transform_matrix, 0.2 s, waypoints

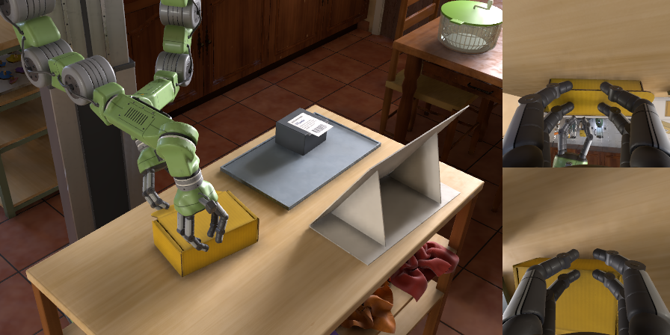R 667 -52 99, 23 13 -96, 3 -99 -13, 20, tips 18 -18 146, 18 18 146, -18 17 146, -18 -18 147. L 463 -29 61, 72 0 -70, 0 100 0, 40, tips 18 28 147, 18 -28 147, -18 -27 146, -18 27 146. Base. Camera 1579 -599 1068, -66 48 -59, 57 82 3
right matrix: 0.974 0.029 0.226 0.667 -0.002 -0.991 0.134 -0.052 0.228 -0.131 -0.965 0.099; gripper: 0.020; thumb: 0.018 -0.018 0.146; index: 0.018 0.018 0.146; middle: -0.018 0.017 0.146; ring: -0.018 -0.018 0.147
left matrix: -0.697 -0.003 0.718 0.463 -0.002 1.000 0.002 -0.029 -0.718 0.000 -0.697 0.061; gripper: 0.040; thumb: 0.018 0.028 0.147; index: 0.018 -0.028 0.147; middle: -0.018 -0.027 0.146; ring: -0.018 0.027 0.146
base: 0.000 0.000 0.000

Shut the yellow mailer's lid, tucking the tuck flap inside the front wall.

right matrix: 0.974 0.038 0.223 0.666 0.006 -0.990 0.141 -0.052 0.226 -0.136 -0.965 0.093; index: 0.018 0.017 0.146; middle: -0.018 0.023 0.148
left matrix: -0.704 -0.005 0.710 0.470 -0.004 1.000 0.003 -0.028 -0.710 -0.001 -0.704 0.076; middle: -0.018 -0.029 0.147; ring: -0.018 0.030 0.147
base: 0.000 0.000 -0.001
